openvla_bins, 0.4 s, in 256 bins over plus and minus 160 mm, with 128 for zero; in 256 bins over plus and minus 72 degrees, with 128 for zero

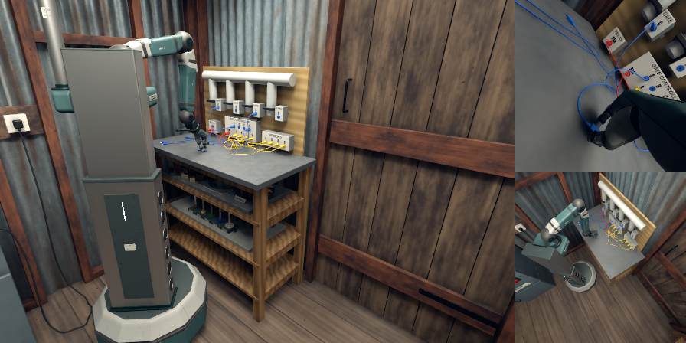R -312 -129 1624, 15 94 30, 37 -34 86, 2, tips 15 33 125, 16 57 126, 6 43 69. Base. Camera 1325, 1 -93 -35

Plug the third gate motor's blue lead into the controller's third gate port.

129 126 136 123 102 74 0 128 128 128 128 128 128 128 128 128 128 128 128
